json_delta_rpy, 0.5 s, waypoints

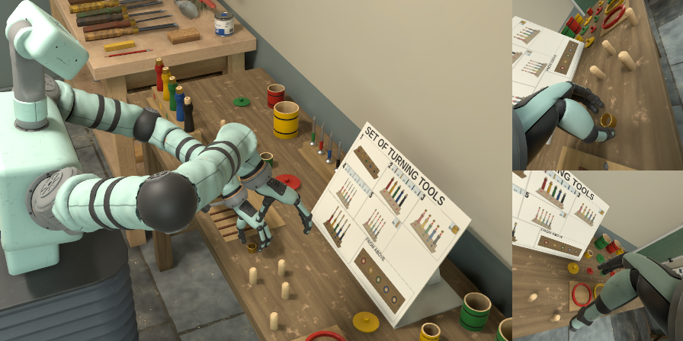R 463 -324 265, 0 0 -100, 78 -63 0, 81, tips 13 -10 103, 18 89 104, 3 90 105. L 487 -111 26, 0 0 -100, -62 78 0, 35, tips 12 -15 105, 20 -63 105, 5 -63 105. Base. Camera -11 -1263 1146, 33 74 -58, 91 -40 0

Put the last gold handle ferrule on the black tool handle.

{"right": {"position": {"x": 0.0, "y": -0.3, "z": -0.1}, "rotation": {"roll": -0.3, "pitch": 0.1, "yaw": 0.3}}, "left": {"position": {"x": -0.7, "y": 0.7, "z": -11.5}, "rotation": {"roll": 0.2, "pitch": 0.5, "yaw": 0.5}, "grip": 0.37, "thumb": {"thumb_x": 1.0, "thumb_y": -6.0, "thumb_z": 0.0}, "index": {"index_x": 0.0, "index_y": 5.0, "index_z": 0.0}, "middle": {"middle_x": 0.0, "middle_y": 5.0, "middle_z": 0.0}}, "base": {"forward": -0.1, "left": -0.1, "turn_left": 0.0}}
